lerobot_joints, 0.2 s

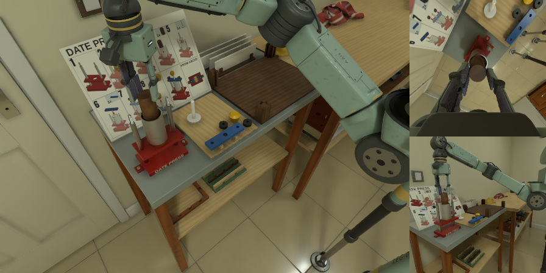R joints 16 119 -79 69 -65 109 -51, 729 225 243, 0 0 -100, -93 -36 0, 37. Torso joints 607. Base. Camera 331 482 575, 44 -51 -74, -78 -62 -4
{"j1.pos": 15.5, "j2.pos": 119.1, "j3.pos": -79.2, "j4.pos": 68.8, "j5.pos": -65.3, "j6.pos": 109.3, "j7.pos": -50.7, "grip.pos": 31, "t1.pos": 607.1, "forward.pos": 0.0, "left.pos": 0.0, "turn_left.pos": 0.0}

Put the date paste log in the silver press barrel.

{"j1.pos": 17.1, "j2.pos": 117.9, "j3.pos": -80.2, "j4.pos": 72.4, "j5.pos": -65.3, "j6.pos": 106.6, "j7.pos": -49.6, "grip.pos": 30, "t1.pos": 608.3, "forward.pos": 0.0, "left.pos": -0.1, "turn_left.pos": 0.0}
